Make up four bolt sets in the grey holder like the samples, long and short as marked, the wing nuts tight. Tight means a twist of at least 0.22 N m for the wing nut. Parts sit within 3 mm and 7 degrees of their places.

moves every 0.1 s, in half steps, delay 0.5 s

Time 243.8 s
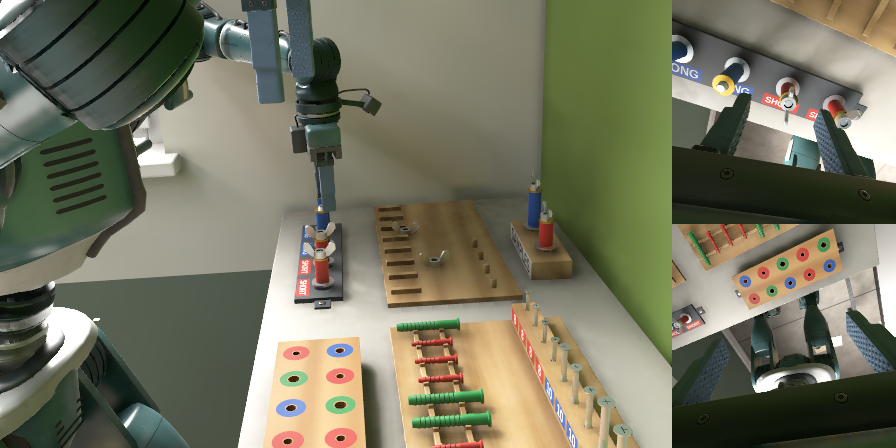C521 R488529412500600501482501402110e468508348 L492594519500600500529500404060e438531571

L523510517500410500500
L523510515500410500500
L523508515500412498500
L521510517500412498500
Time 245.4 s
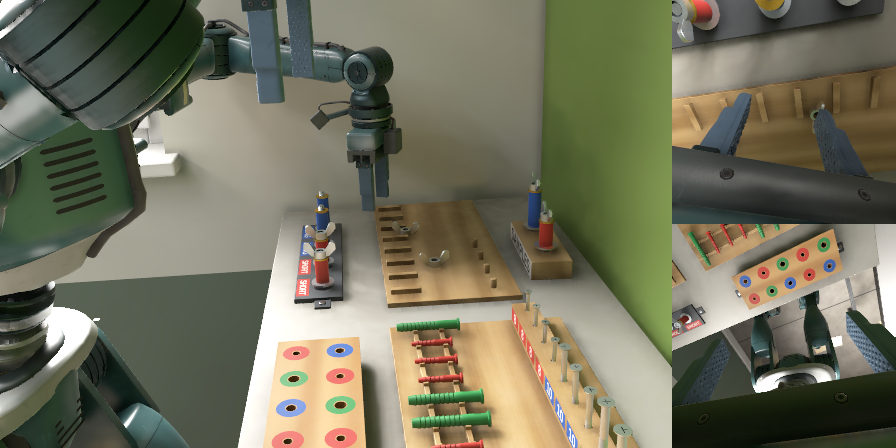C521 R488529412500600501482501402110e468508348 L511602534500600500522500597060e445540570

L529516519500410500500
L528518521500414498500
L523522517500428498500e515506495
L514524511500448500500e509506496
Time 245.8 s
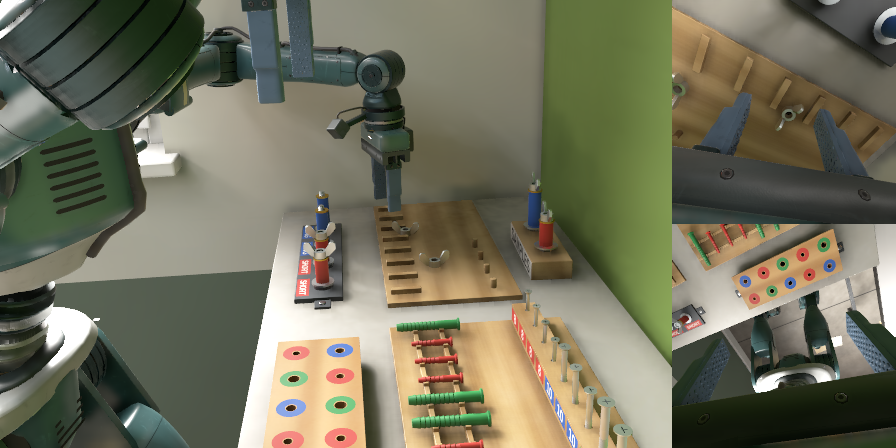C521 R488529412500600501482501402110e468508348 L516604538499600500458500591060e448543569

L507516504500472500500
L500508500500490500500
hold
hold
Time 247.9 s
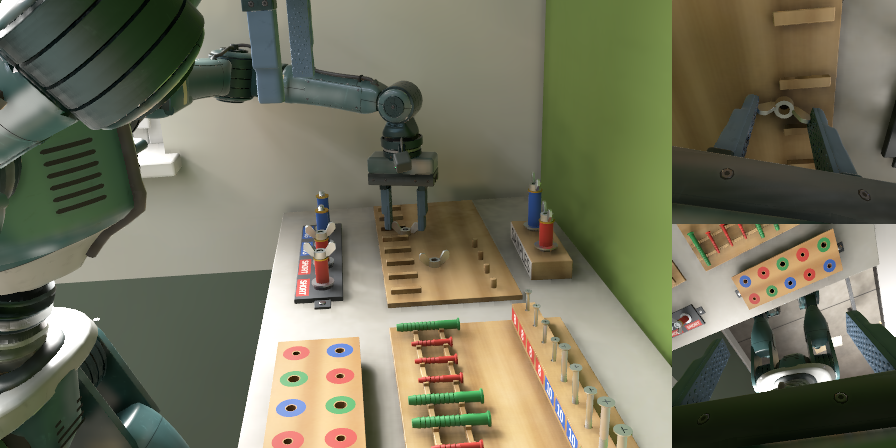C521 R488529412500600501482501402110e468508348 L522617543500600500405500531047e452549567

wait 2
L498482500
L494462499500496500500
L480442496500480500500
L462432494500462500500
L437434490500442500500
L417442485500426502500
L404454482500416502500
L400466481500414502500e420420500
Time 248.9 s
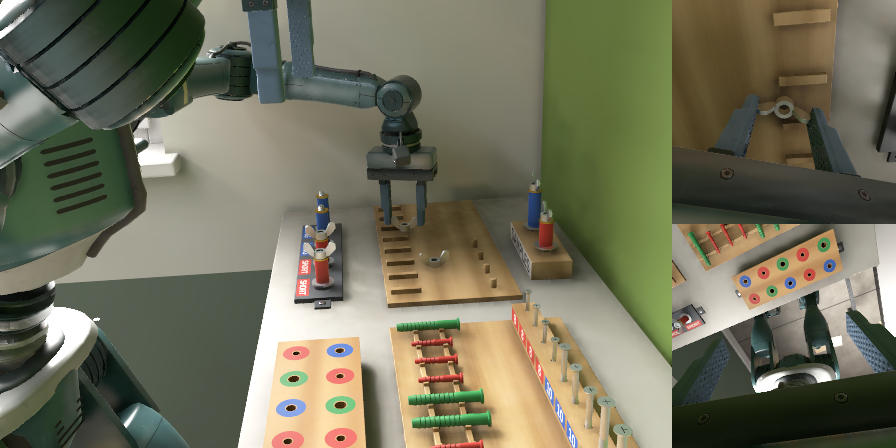C521 R488529412500600501482501402110e468508348 L521612543500600500404500528047e450546568

L405476483498426502500
L418484483498440500500
L443498489500462500500
L466510494500480502500
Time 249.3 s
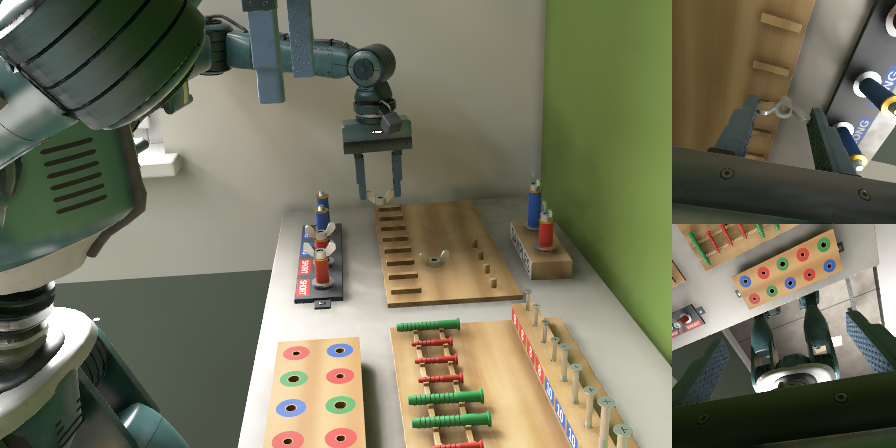C521 R488529412500600501482501402110e468508348 L507598540500600501402500482047e437530571

L486510499500492502500
L496504499
hold
hold
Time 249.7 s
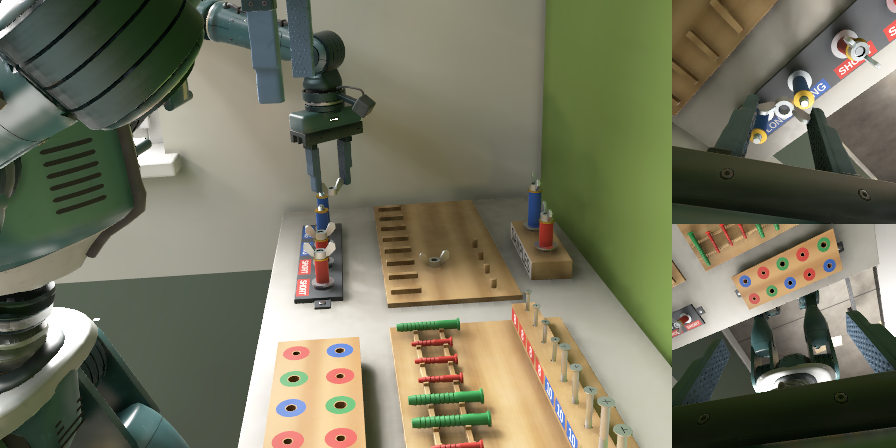C521 R488529412500600501482501402110e468508348 L488594536501600500422501437047e423517569

hold
L504502499
L507504495
L508506494
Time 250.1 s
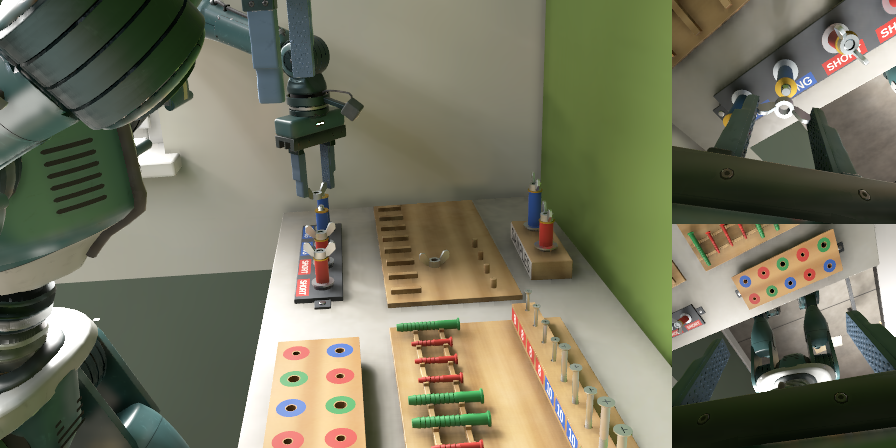C521 R488529412500600501482501402110e468508348 L486595536500600500426500433047e422517568

L505506495
L503508497
L503508497
L502510498
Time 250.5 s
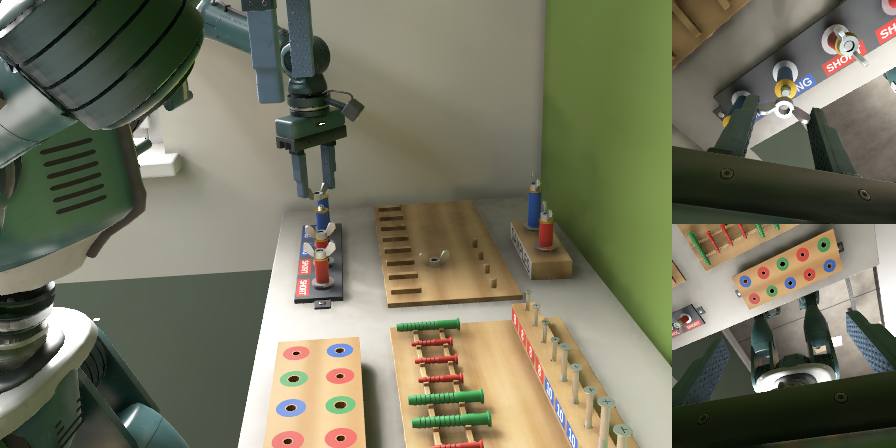C521 R488529412500600501482501402110e468508348 L486596536500600500426500433047e423517569

L502510500
L500510500
L500510500
L500500500
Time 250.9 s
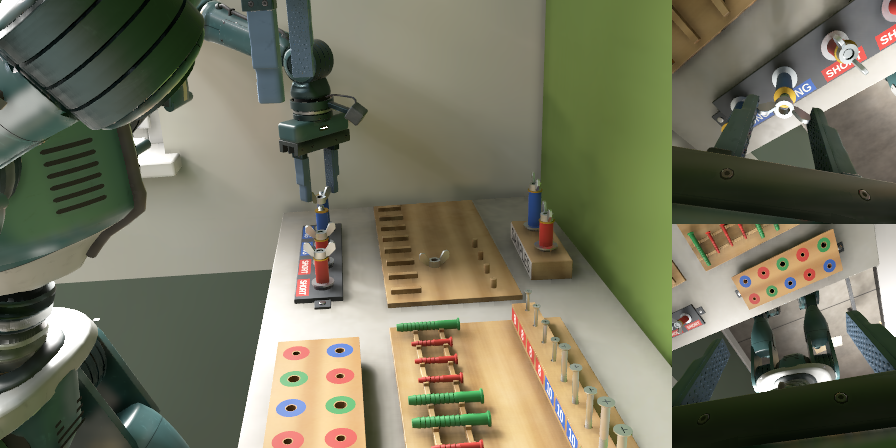C521 R488529412500600501482501402110e468508348 L487597535500600500426500433047e425519569

hold
hold
hold
hold
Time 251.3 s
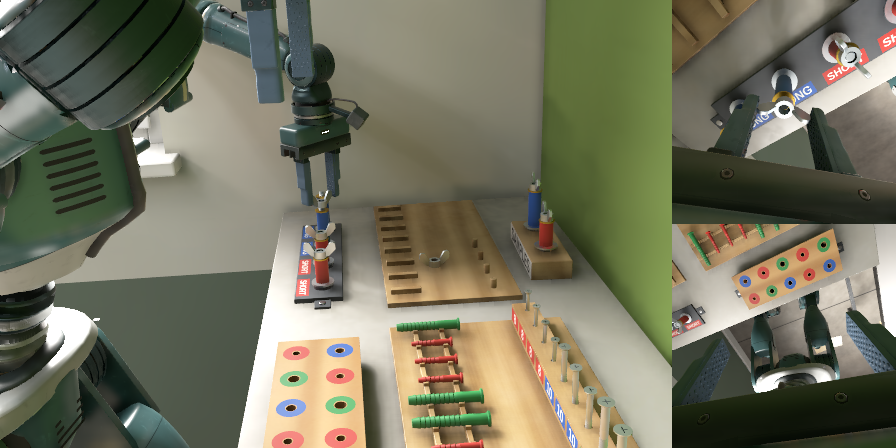C521 R487529412501600501482501402110e468508348 L487598535500600500426500433047e426519569

hold
L500500500500546500500
L500500500500592500500
L502500500500612500500
L502500500500614500500
L502500500500614500500
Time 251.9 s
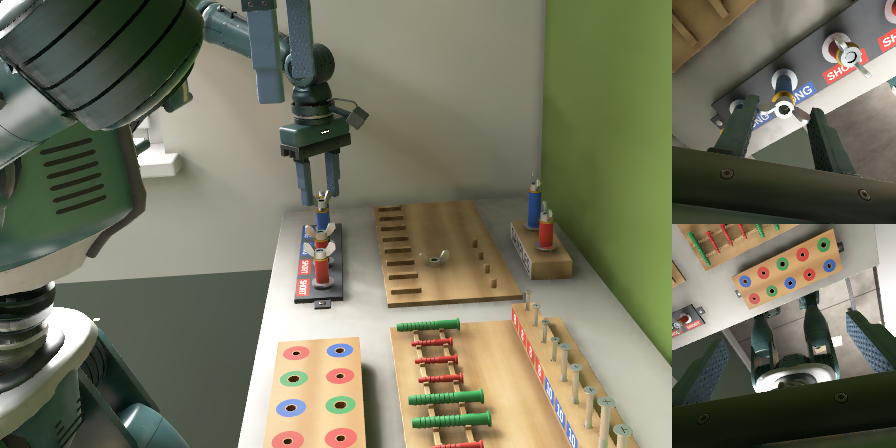C521 R488529412500600501482501402110e468508348 L487598535500600500426500433047e425519569

L502500500500614498500
L502500500500614498500e498508502
L502500500500614500500
L502500500500614500500
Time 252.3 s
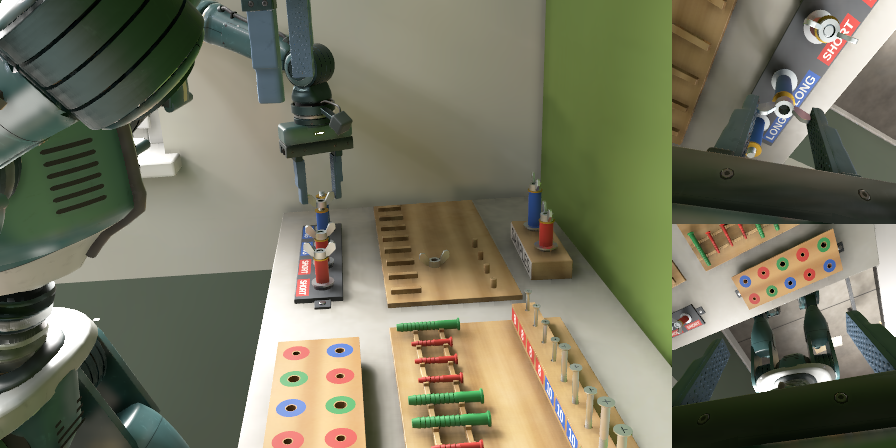C521 R488529412500600501482501402110e468508348 L487598535499600500400500491047e426519569

L500500500500614500500
L500500498500614500500
L500500498500614500500
L500502500500614500500
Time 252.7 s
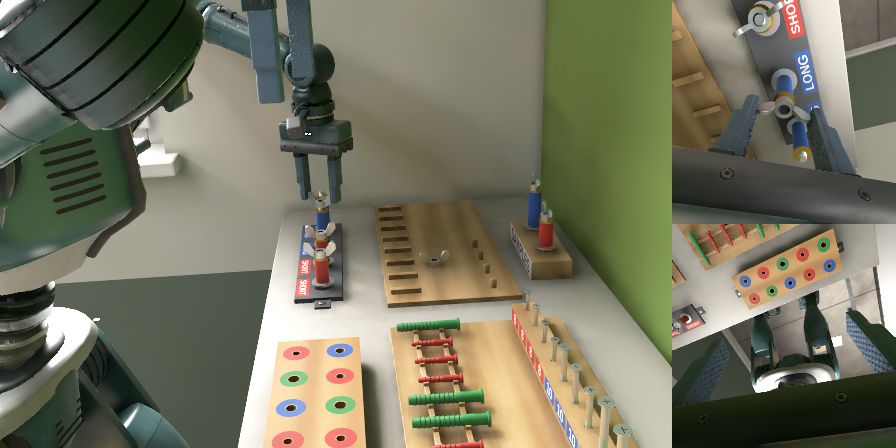C521 R488529412500600501482501402110e468508348 L487598535500600500426500567047e425520570

L500502500500614500500
L500500500500614500500e495508503
L500500500500614498500
L500500500500614498500
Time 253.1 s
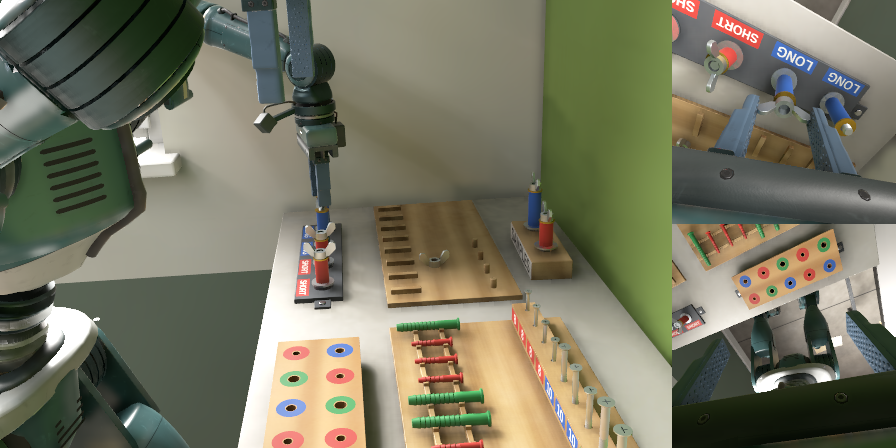C521 R488529412500600501482501402110e468508348 L488598534500600500500500600047e426520570

L500500500502614498500
L502500500502612498500
L502500500500614498500
L502500500500614498500
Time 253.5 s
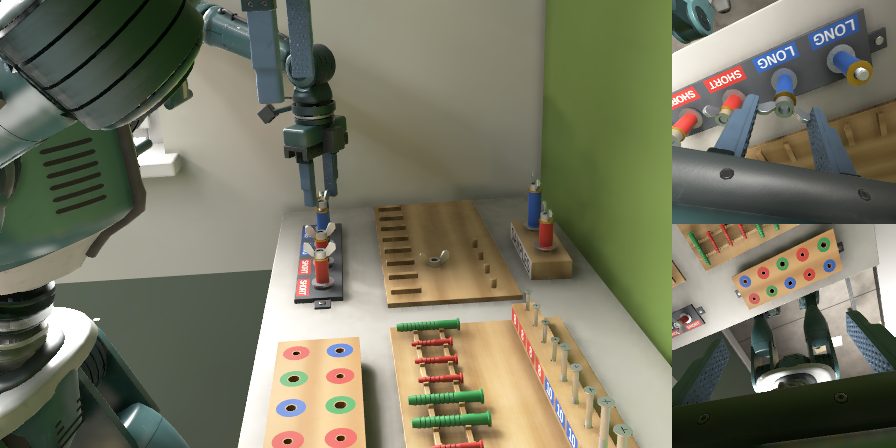C521 R488529412500600501482501402110e468508348 L487598534499600500574501567047e425521570

L502500500500616498500
L502500500500614498500
L502500500498614498500e494504501
L500500500498614500500
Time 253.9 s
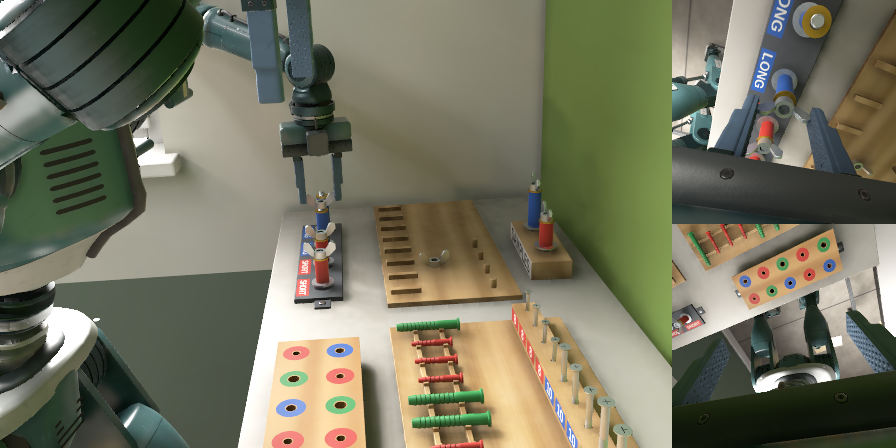C521 R488529412500600501482501402110e468508348 L487599534499600500600501491047e425521570

L500500500500614500500
L500500500500614500500
L500500500500606500500
L500500500498566500500
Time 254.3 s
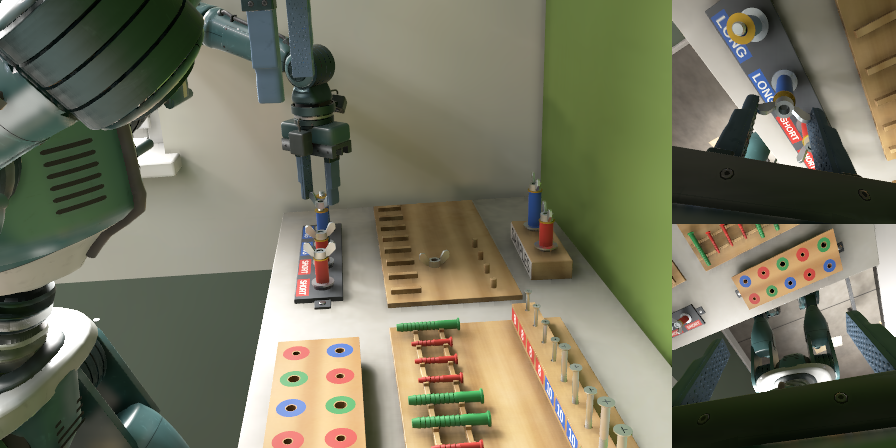C521 R488529412500600501482501402110e468508348 L487599534500600501559501420047e425522570

L500500500500524500500
L500500500500504500500
hold
L500500500500500500518
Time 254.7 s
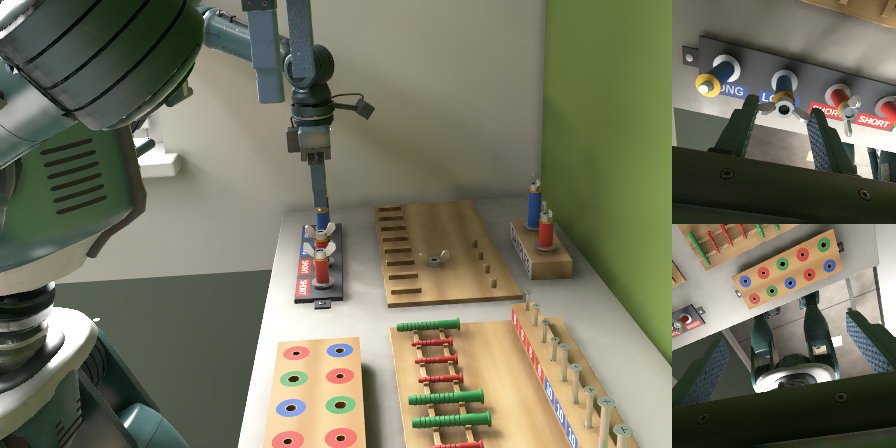C521 R488529412500600501482501402110e468508348 L487599534500600501480501402047e425522570

hold
hold
hold
L500502500500492500500
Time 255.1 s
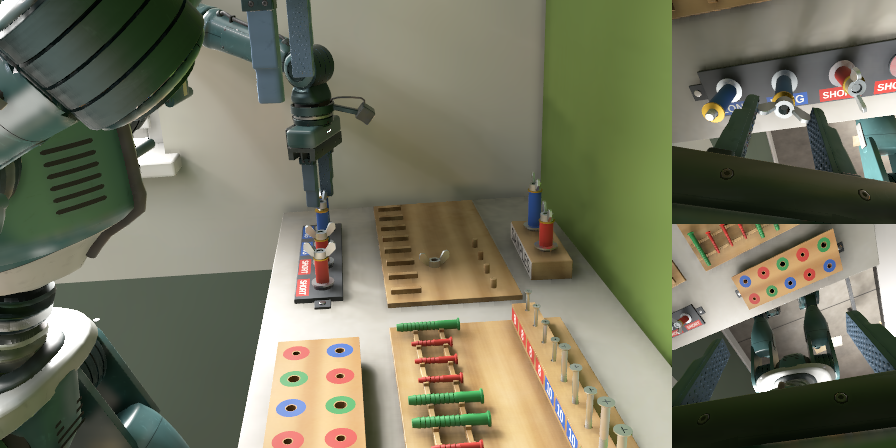C521 R488529412500600501482501402110e468508348 L487599534500600500461500408047e425522570

L500502500500454500500
L500502500500410500500e500504502
L500500500500388500500
L500502500500384500500
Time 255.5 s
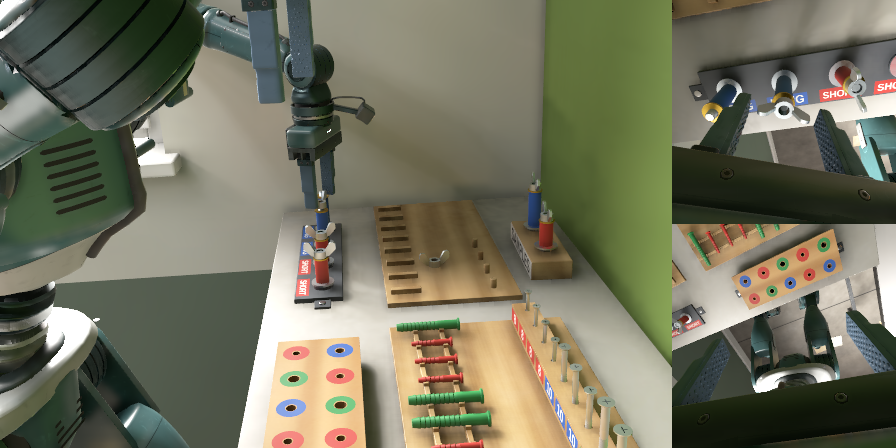C521 R488529412500600501482501402110e468508348 L487599534500600500461500408065e425522570

L500502500500382500500
L500502500500382500500
L500502500500382500500
L500502500500384500500e500502500
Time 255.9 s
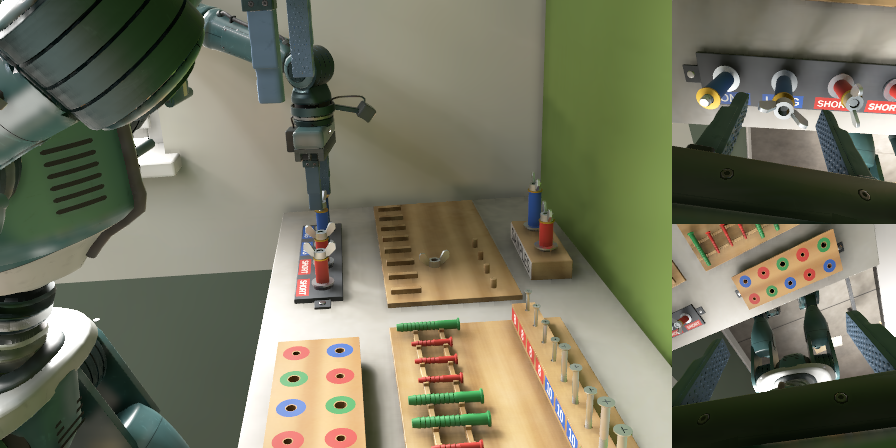C521 R488529412500600501482501402110e468508348 L487599534500600500504500400065e425522570

L500502500500384500500
L500502500500384500500
L500502500500382500500
L500502500500382500500
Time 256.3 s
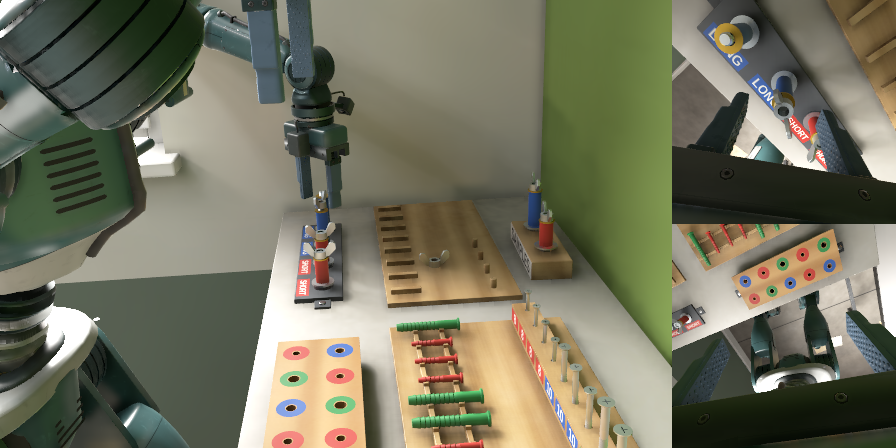C521 R488529412500600501482501402110e468508348 L487599534500600500578500438065e425521570

L500502500500384500500e502502500
L500502500500384500500
L500502500500384500500
L500502500500384500500
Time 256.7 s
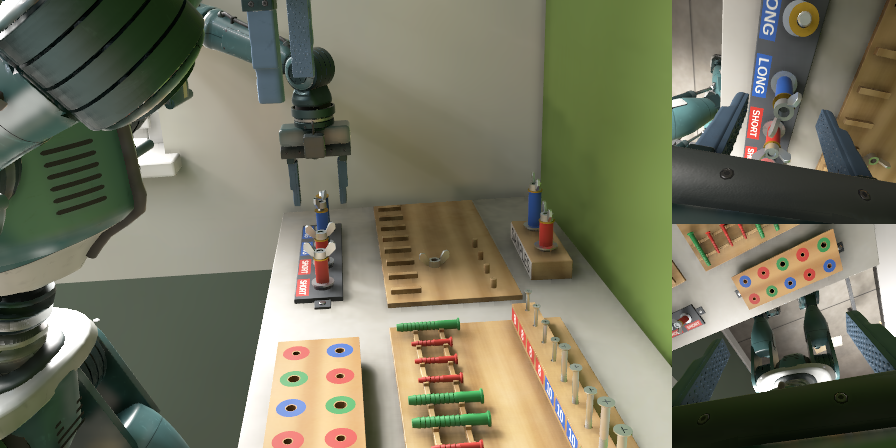C521 R488529412500600501482501402110e468508348 L487600534500600500598500518065e425521570

L500502500500382500500
L500502500500392500500e500504500
L500500500500430500500
hold
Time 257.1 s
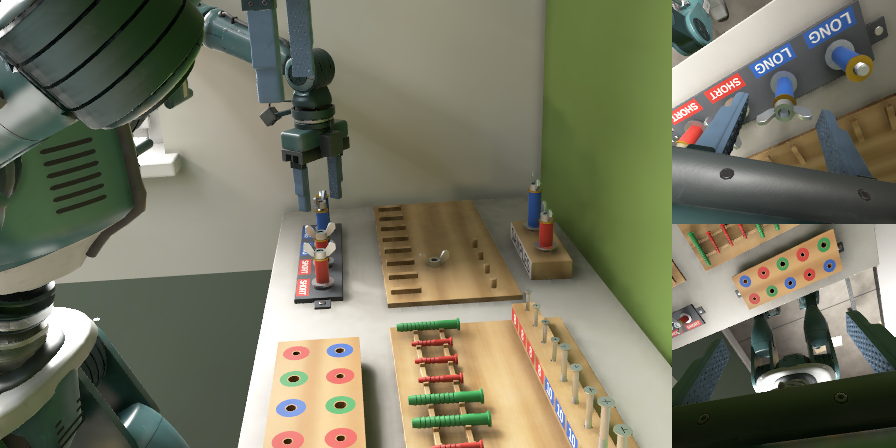C521 R488529412500600501482501402110e468508348 L487600534500600500551500586065e426521570

L500500500500496500500
hold
L500500500500500500460
L500500500500500500460
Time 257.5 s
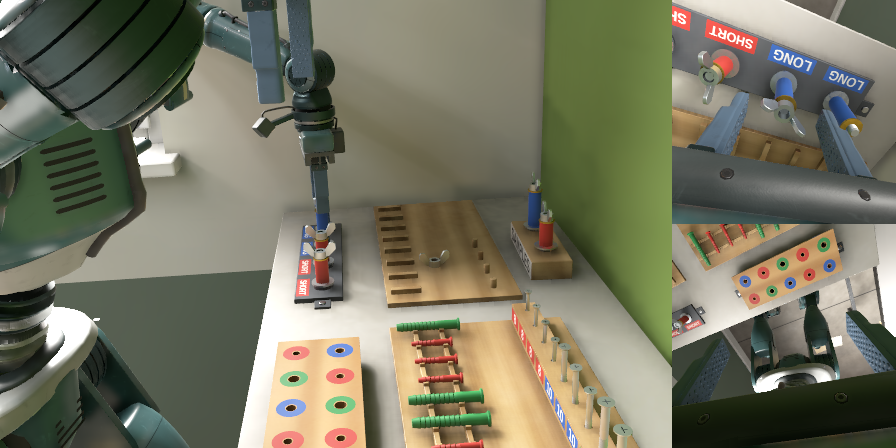C521 R488529412500600501482501402110e468509348 L487601534500600500474500596065e426521570

L500500500500500500460
L500500500500502500460
L500500500500502500468
L500500500500500500500
hold
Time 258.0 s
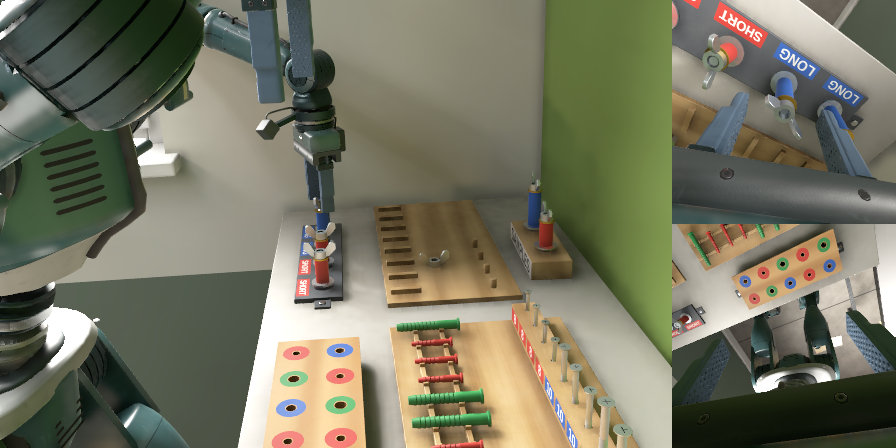C521 R488529412500600501482501402110e468508348 L487601534500600500469500595058e426521570

hold
L500500500500508500500
L500500500500548500495
L500500500500590500500
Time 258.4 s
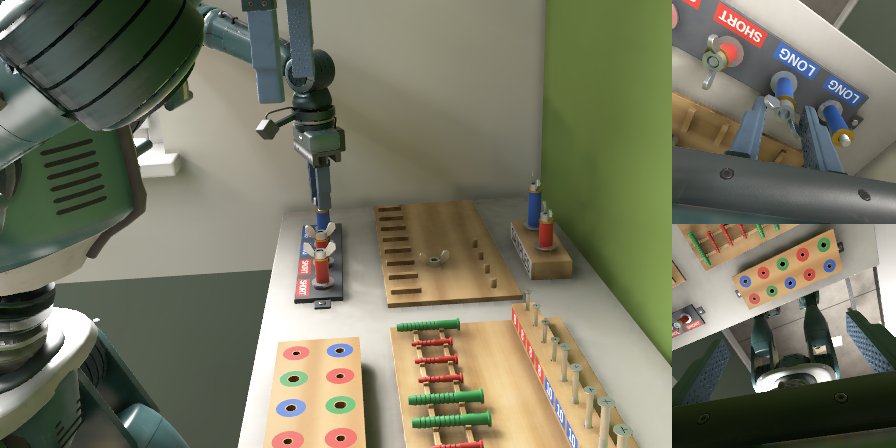C521 R488529412500600501482501402110e468508348 L487601534500600500469500595023e426521570

L498500500500612500500
L498500500500616500500
L500500500500618500500
L500500500500618500500
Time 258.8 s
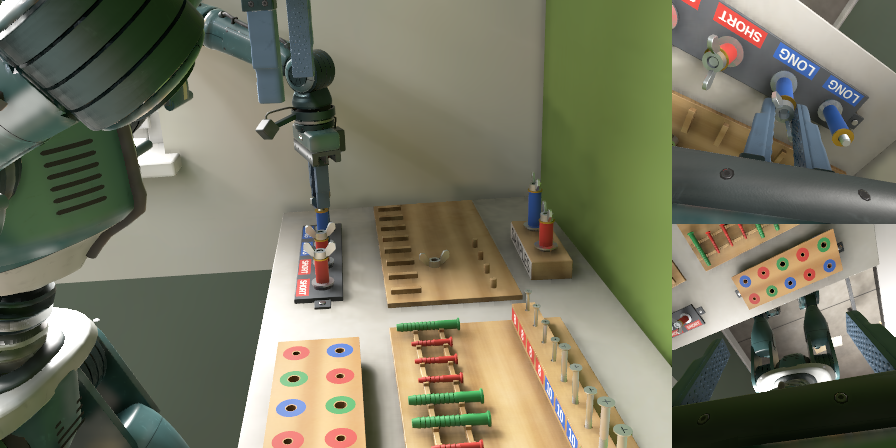C521 R488529412500600501482501402110e468508348 L487601534500600500475500597017e426521570

L500500500500618500500e500508502
L500500500500616500500
L500500500500616500500
L500500500500618500500
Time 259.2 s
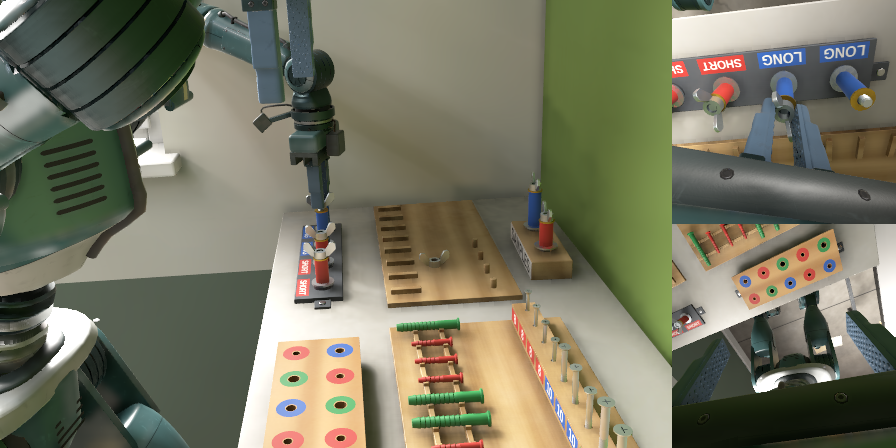C521 R488529412500600501482501402110e468508348 L487601534500600500553500585017e426521570

L500500500500618498500
L500500500500618498500
L500500500500618500500
L500500500500618500500e498504502
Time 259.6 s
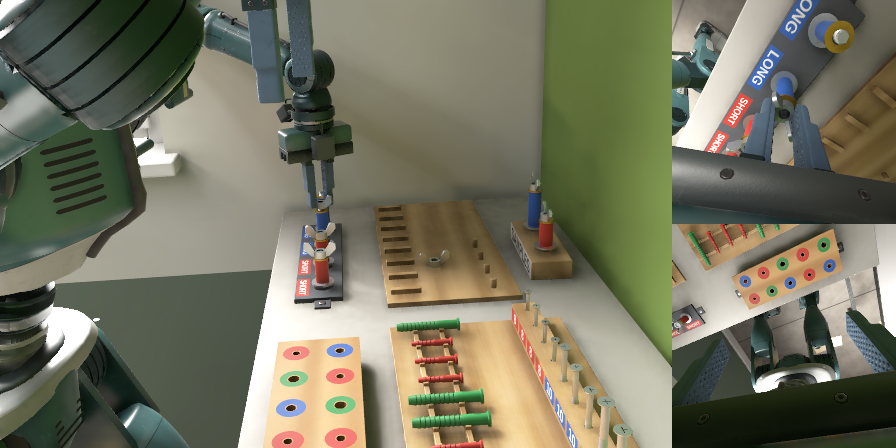C521 R488529412500600501482501402110e468508348 L487601534500600500599500516017e425521570

L500500500500616500500
L500500500500616500500
L500500500500618500500
L500500500500610500500
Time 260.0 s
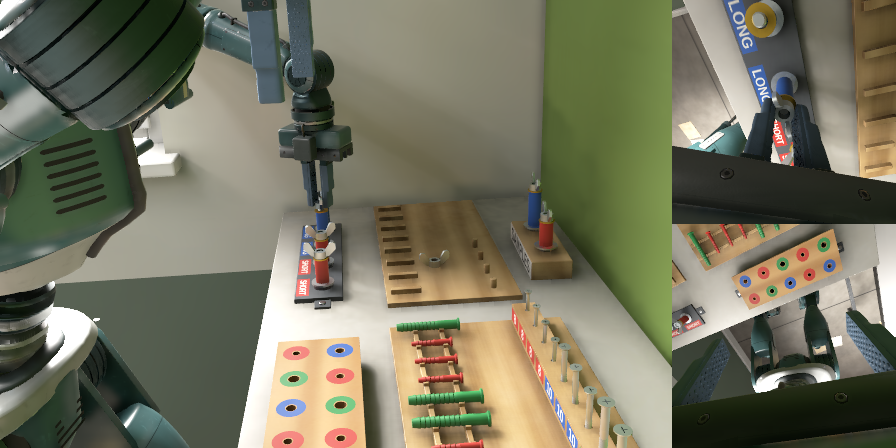C521 R488529412500600501482501402110e468508348 L487601534500600500576500436017e426521570

L500500500500570500500
L500500500500526500500
hold
hold
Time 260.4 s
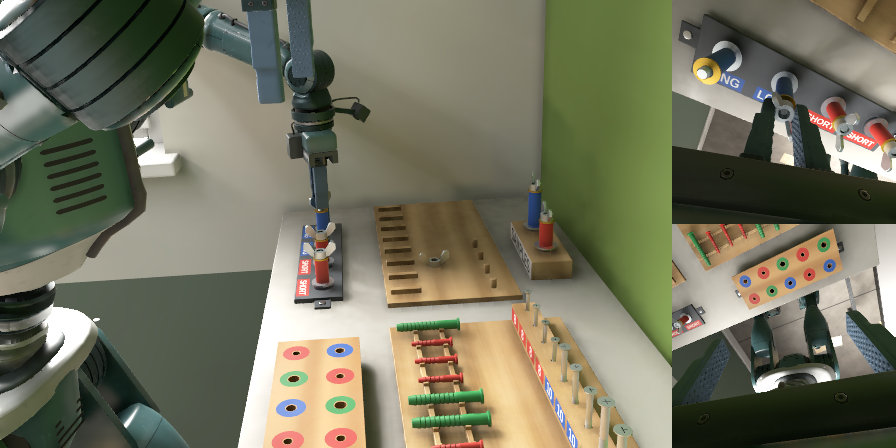C521 R488529412500600501482501402110e468508348 L487601534500600500502500400017e425522570

L500500500500500500540
L500500500500500500540
L500500500500500500540
L500500500498500500536
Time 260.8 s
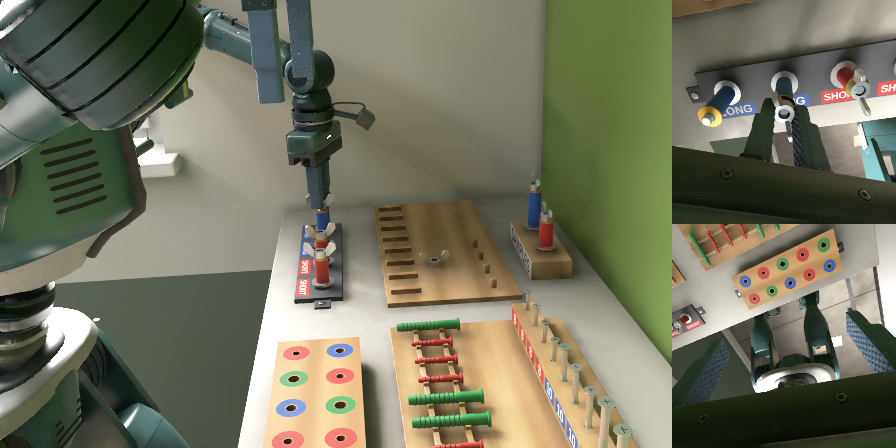C521 R488529412500600501482501402110e468508348 L487601534500600500461500408017e426522570

hold
L500500500500500500500
hold
hold
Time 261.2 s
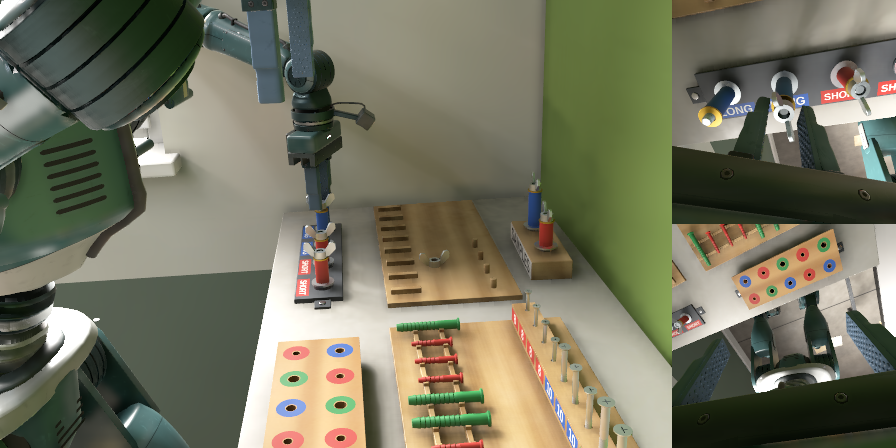C521 R488529412500600501482501402110e468508348 L487601534500600501461500408037e426522570

L500500500500492500500
L500500500500454500500e498506502
L500500500500410500500
L500500500500390500500
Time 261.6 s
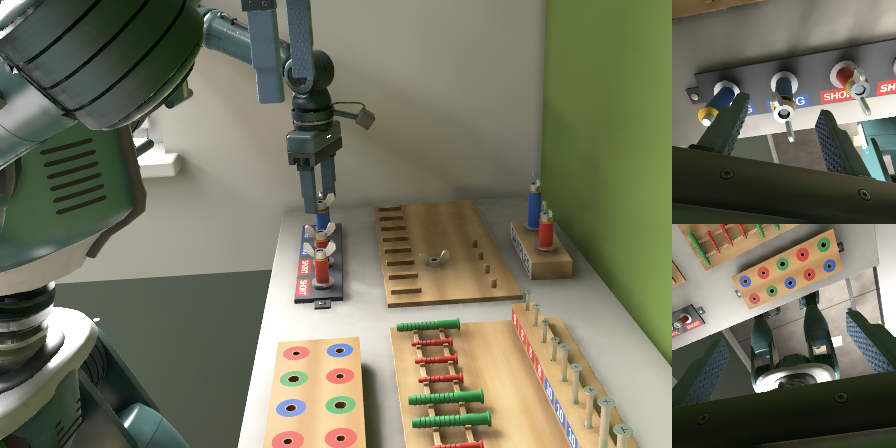C521 R488529412500600501482501402110e468508348 L487601534500600500461500408064e425522570

L500498500500386500500
L500498500500384500500
L500500500500386500500
L500500500500384500500
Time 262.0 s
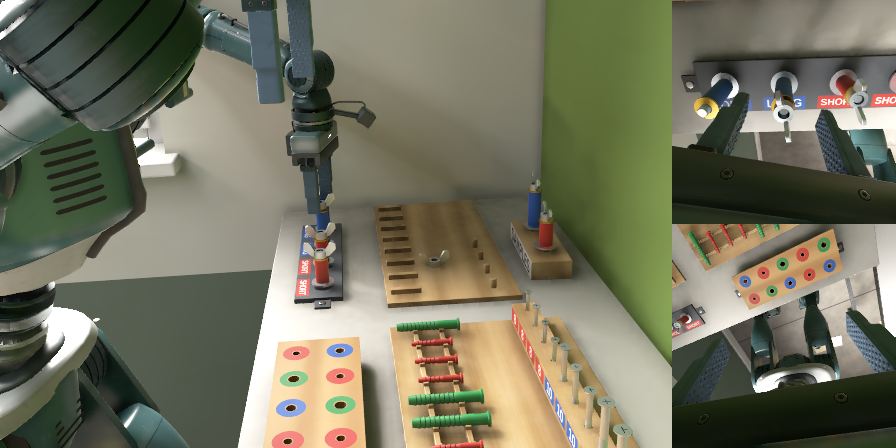C521 R488529412500600501482501402110e468509348 L487601534500600500493500400064e425522570

L500500500500386500500e498502502
L500500500500384500500
L500500500500386500500
L500500500500384500500
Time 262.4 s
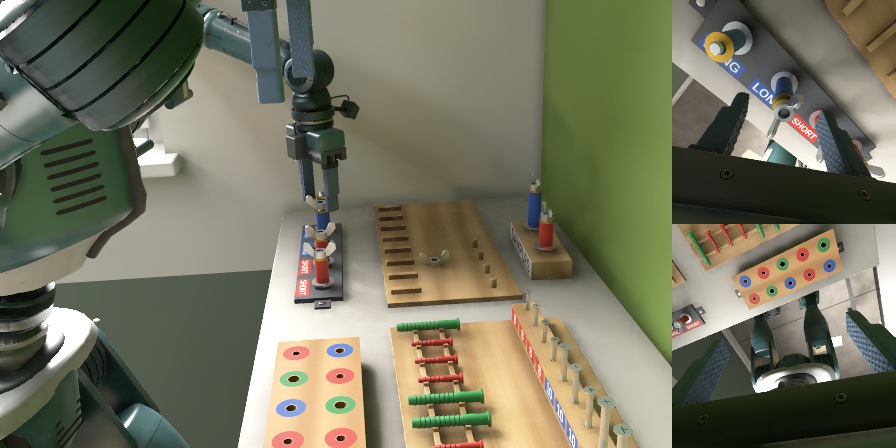C521 R488529412500600501482501402110e468508348 L487601534500600500569500428064e425521570

L500500500500384500500
L500500500500384500500e502504500
L500500500500386500500
L500500500500386500500
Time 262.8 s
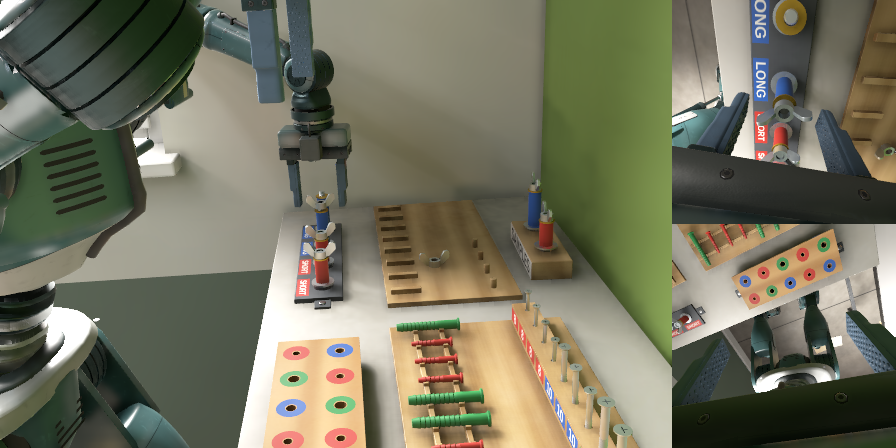C521 R488529412500600501482501402110e468508348 L487601534500600500600500504064e425521570

L500500500500384500500
L500500500500386500500
L500500500498384500500
L500500500498386500500e498504500
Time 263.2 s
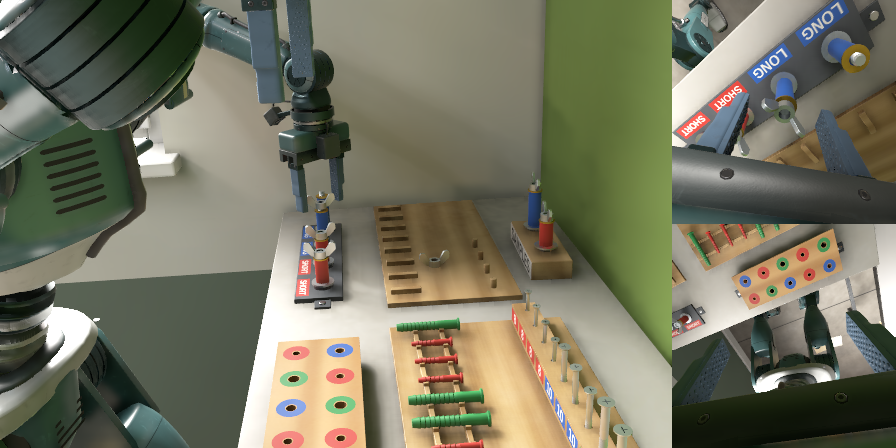C521 R488529412500600501482501402110e468508348 L487601534500600500564500577064e425521570

L500500500500386500500
L500500500500386500500
L500500500500384500500
L500500500500386500500
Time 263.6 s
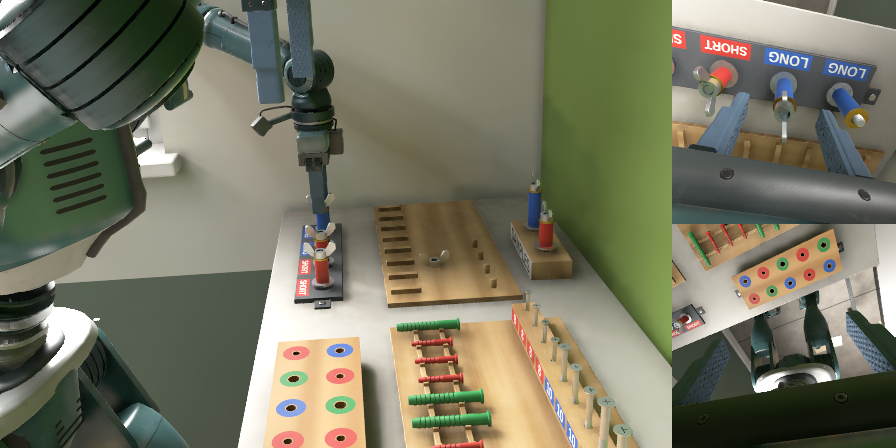C521 R488529412500600501482501402110e468508348 L487601534500600500484500599064e426520570

L500500500500384500500
L500500500500384500500
L500500498500386500500e500504502
L500500500500386500500
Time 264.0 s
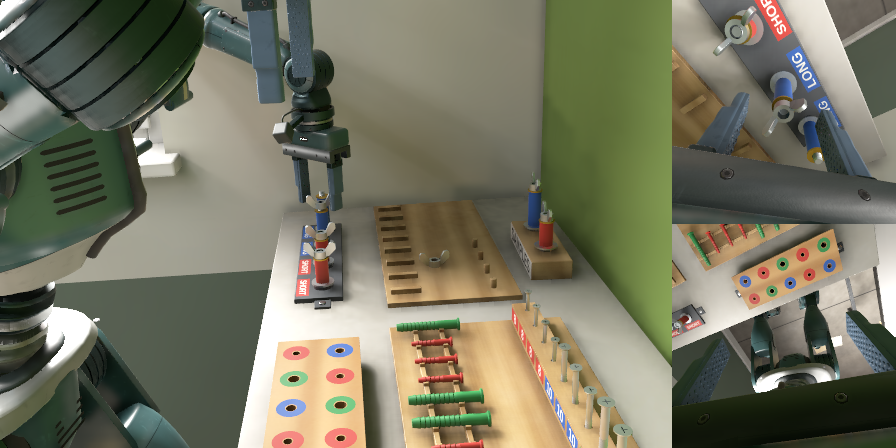C521 R488529412500600501482501402110e468508348 L487601535500600500416500554064e425520570

L500500500500394500500
L500500500500432500500
hold
hold
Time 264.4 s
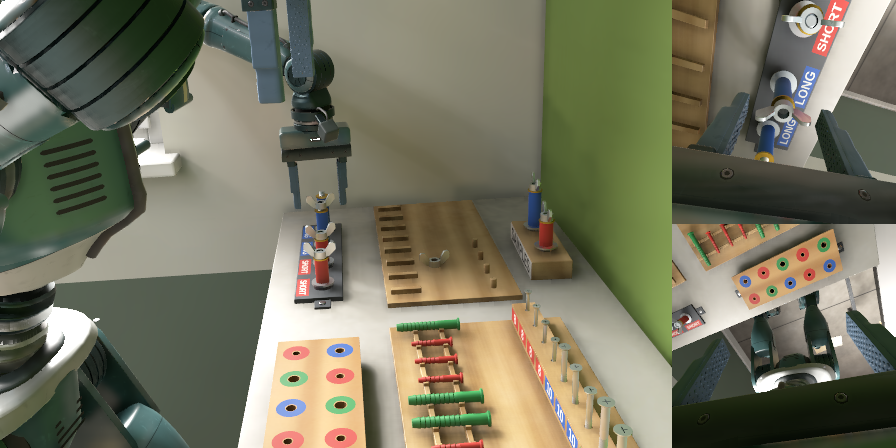C521 R488529412500600501482501402110e468508348 L487601534500600500404500473064e426520569

hold
L500500500500500500460
L500500500500500500460
L500500500500500500460
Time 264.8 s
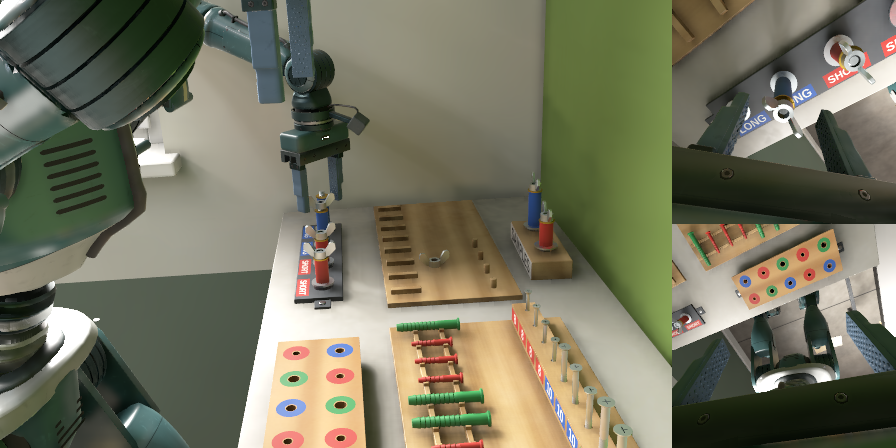C521 R488529412500600501482501402110e468508348 L487601534500600500430500429064e426520569

L500500500500500500460
hold
hold
hold
hold
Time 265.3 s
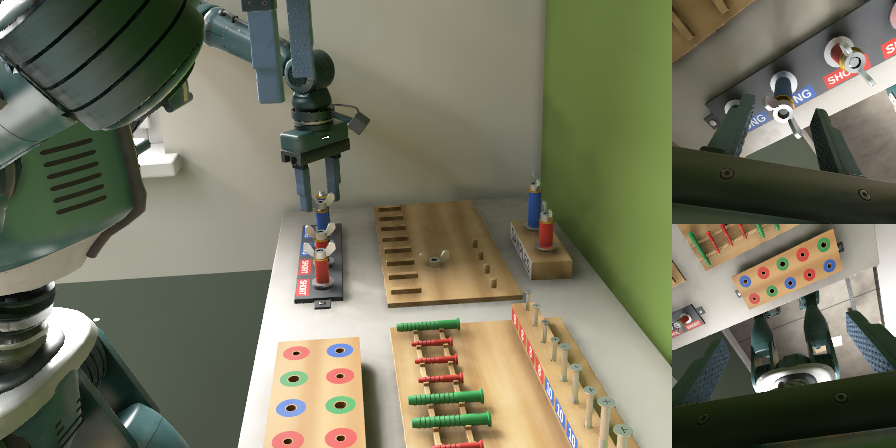C521 R488529412500600501482501402110e468508348 L487601534500600500430500429044e426520569

hold
L500500500500500500495
L500500500500526500500
L500500500500570500500
